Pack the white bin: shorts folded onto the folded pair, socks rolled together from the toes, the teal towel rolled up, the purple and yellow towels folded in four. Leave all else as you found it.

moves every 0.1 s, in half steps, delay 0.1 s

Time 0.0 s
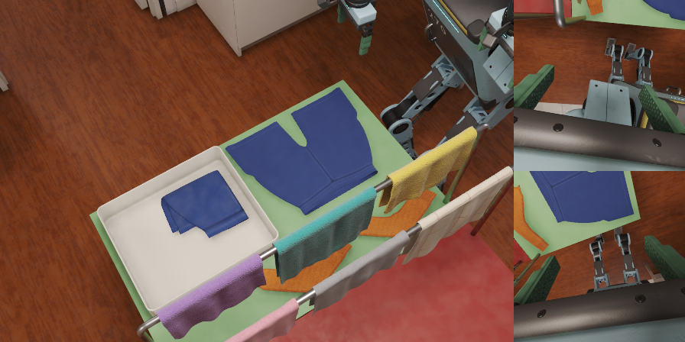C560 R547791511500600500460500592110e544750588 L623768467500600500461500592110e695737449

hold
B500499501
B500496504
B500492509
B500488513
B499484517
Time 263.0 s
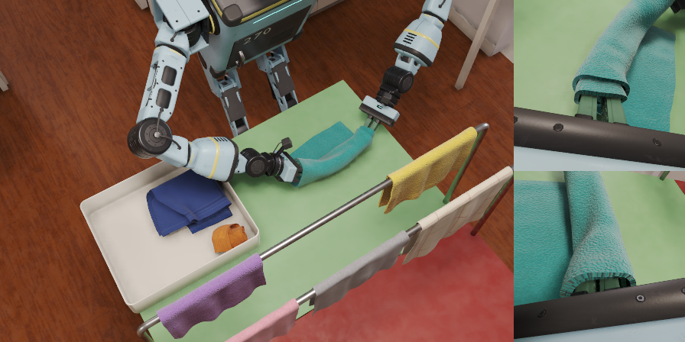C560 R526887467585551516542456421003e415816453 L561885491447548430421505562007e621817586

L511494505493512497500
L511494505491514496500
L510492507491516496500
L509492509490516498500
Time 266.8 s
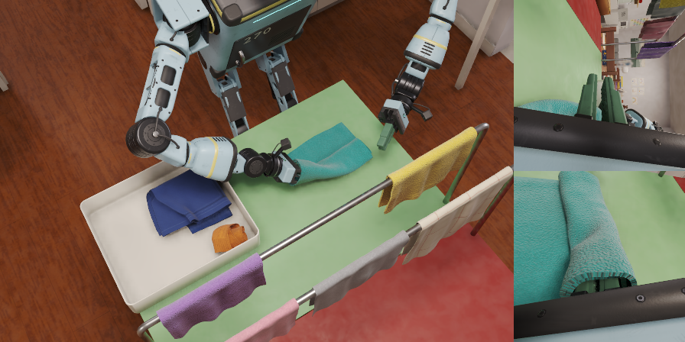C560 R525887466584552515541456420003e414816454 L572863471457514411471404499008e621806574

L527494479527468567500e499500497
L529496480528466570500e498498495
L528504482528466570500e499496493
L526506485527466571500e497500492
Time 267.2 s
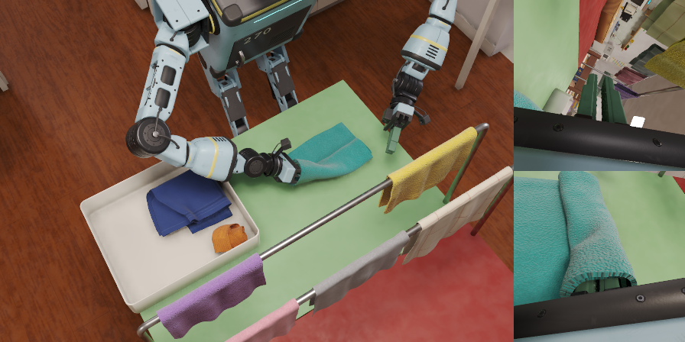C560 R525887466584552515541456420003e414816453 L578861466472516405525406476008e620806573

L526508490524464572500e498496495
L526512492524464572500e498496495
L523516493525462571500e499498493
L521516496523462570500e499496493
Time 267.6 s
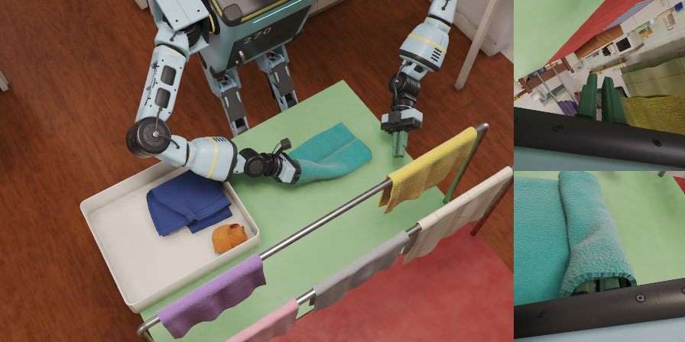C560 R525887466584552515541456420003e414816453 L584864464487524404576441475008e620806572

L518520499522462569500e497498492
L517520501522460569500e497494492
L512522503522460567500
L506520505520462562500
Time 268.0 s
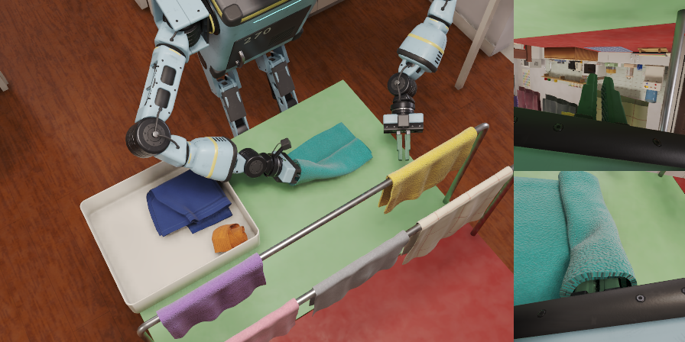C560 R525887466584552515541456420003e414816453 L588868463499537407600493496008e620805570

L502520505519462559500
L499520506520462557500
L496518509521464556500
L491514509519464555500
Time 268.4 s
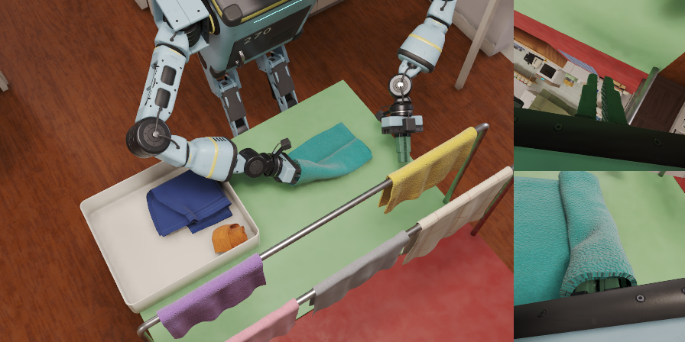C560 R525887466584552515541456420003e414816453 L589872464504551414589537526008e619804568

L487514509518464552500
L482512510520466548500
L480510511519468546500
L477508512519468546500
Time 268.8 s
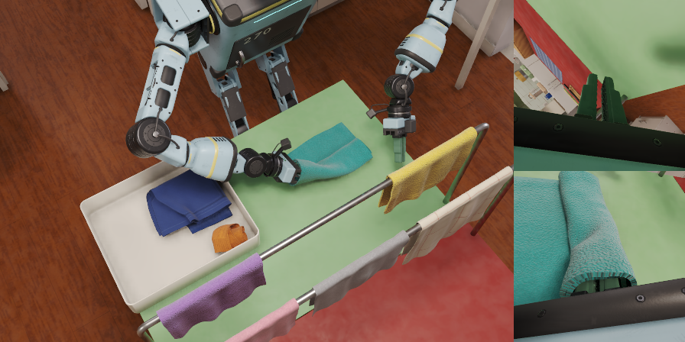C560 R525887466584552515541456420003e414816453 L586875467502565424557561554008e618803567

L475508513520468544500
L473502512519470541500
L468502512519472541500
L468502512518472539500
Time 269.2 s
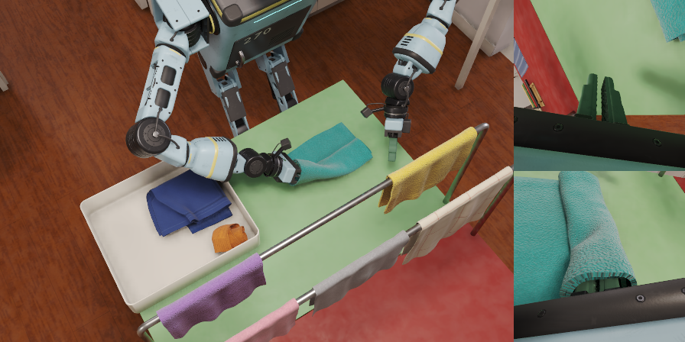C560 R525887466584552515541456420003e414816453 L580877469496575434520565573008e618801565

L469498510519474537500e496488489
L466496511519476535500e496486489
L469494510517476532500e497492492
L469494510517478530500e498494495
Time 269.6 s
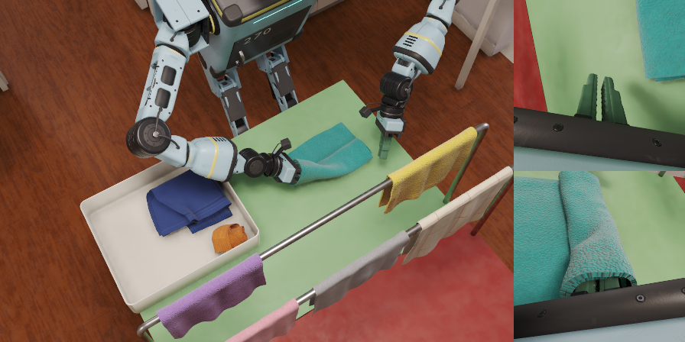C560 R525887466584552515541456420003e414816453 L573876472486581443486555582008e617800563

L469494510516480529500e496494494
L470492508515482526500e496494494
L472494509515484524500e498496495
L474492508514484522500e498498495
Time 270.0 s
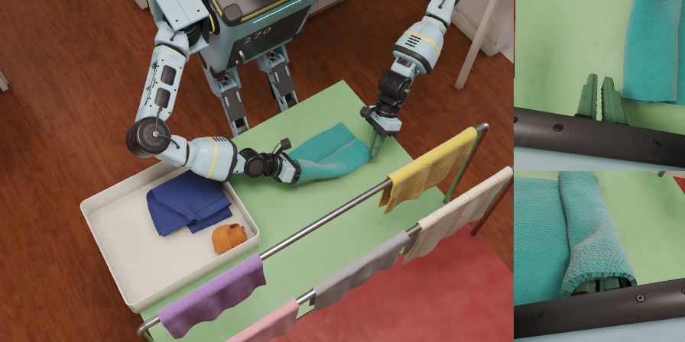C560 R525887466584552515541456420003e414816454 L566875474476583450462539584008e616798561

L477490507511486518500e499496497
L480490506510488518500e499496497
L481492507510490516500e499498497
L483492503509492513500e499498497
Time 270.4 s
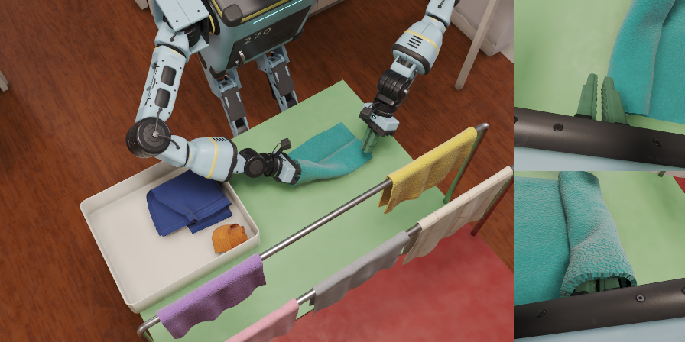C560 R525887466584552515541456420003e414816453 L561873476469584455448524582008e616798561

L486494502506492511500e497498497
L489498504505494509500
L492498503504496506500
L496498500503498503500
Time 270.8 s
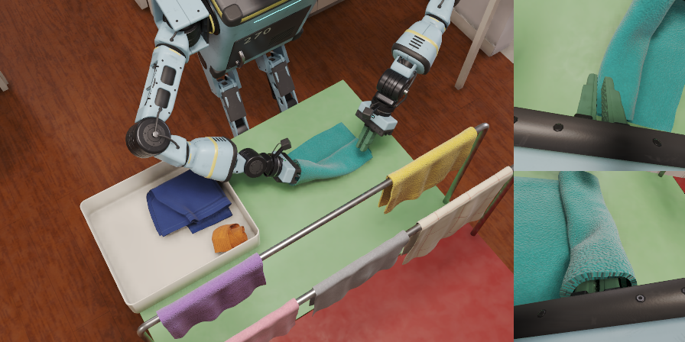C560 R525887466584552515541456420003e414816453 L558871476464583458441515579008e616797560

hold
hold
L499502502500500500510
L498506504503500497500
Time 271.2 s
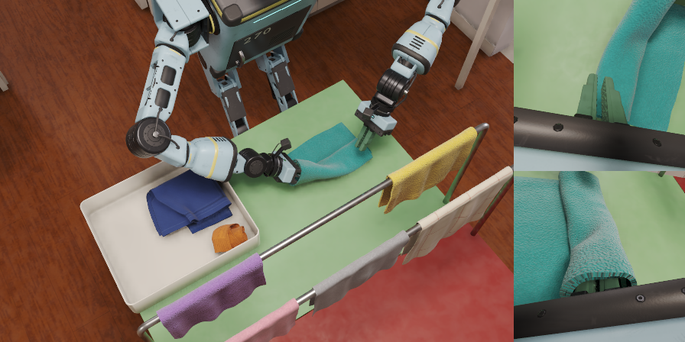C560 R525887466584552515541456420003e414816453 L557871477463583458440513579008e615798560

L498510505510502493523
L496516505513502491500
L492522507517504488525
L491524509517504486500
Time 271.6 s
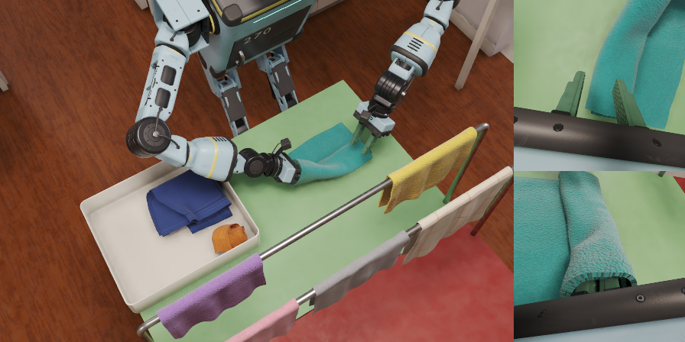C560 R525887466584552515541456420003e414816454 L557873478466587464441511580038e614797557

L494522508517502486525
L493522510517504488500
L493522510517504488525
L493524510517504486500
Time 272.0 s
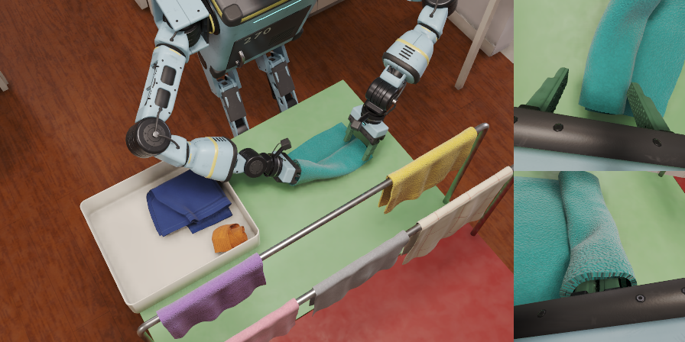C560 R525887466584552515541456420003e414816453 L555878480475594476445506583077e609796550

L492522507517504486515e471492463
L493518506514502489500
L498510505510502492500
L498504504
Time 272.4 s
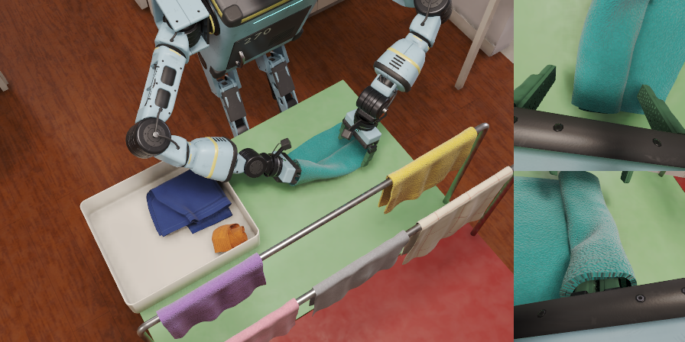C560 R525887466584552515541456420003e414816453 L553883481484598489447501585106e604796543

hold
hold
hold
L500514500500500500497
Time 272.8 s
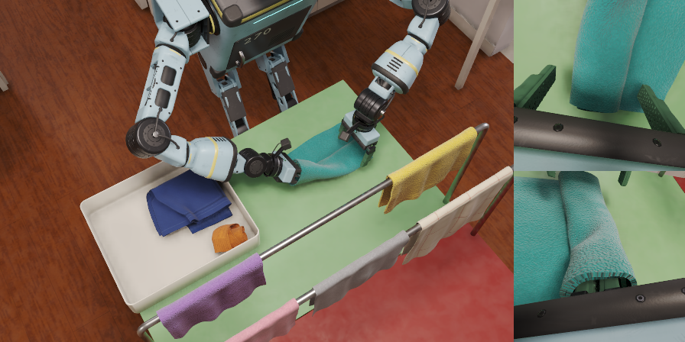C560 R525887466584552515541456420003e414816453 L553884482485598491448500585106e603796541

L499530502500500500496
L498536504
L497534501498500499500
L497534501
